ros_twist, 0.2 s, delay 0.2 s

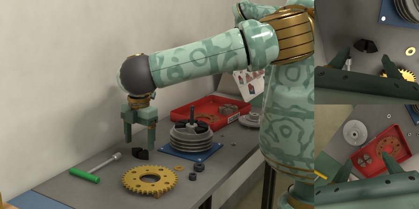R 356 -296 1051, 0 0 -100, 50 86 0, 75. L 485 156 893, 0 0 -100, -100 9 0, 81. Base. Camera -196 1081 1402, 53 -79 -32, -83 -56 0

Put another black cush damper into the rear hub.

right_twist: {linear: {x: 0.000, y: 0.000, z: 0.000}, angular: {x: 0.00, y: 0.00, z: 0.00}}
right_gripper: {position: 0.075}
left_twist: {linear: {x: 0.011, y: 0.004, z: -0.059}, angular: {x: 0.00, y: 0.00, z: 0.00}}
left_gripper: {position: 0.081}
cmd_vel: {linear: {x: 0.000, y: 0.000}, angular: {z: 0.00}}
